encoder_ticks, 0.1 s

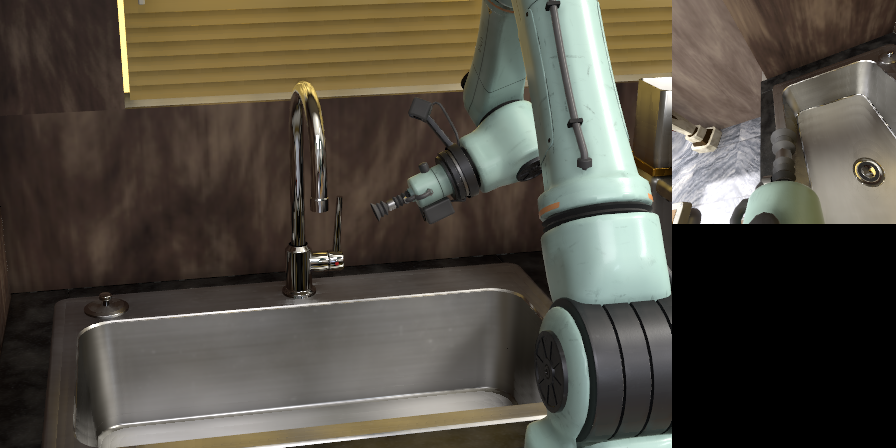R joints 91 33 -8 103 71 84 51, 360 -542 1135, 93 3 -38, -2 -99 -12, 40. Camera 656 718 1595, -18 -92 -34, -98 19 -1
3079,2418,1952,3224,2859,2999,2625,40

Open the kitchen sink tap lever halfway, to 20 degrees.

3089,2449,1939,3180,2902,2978,2705,40
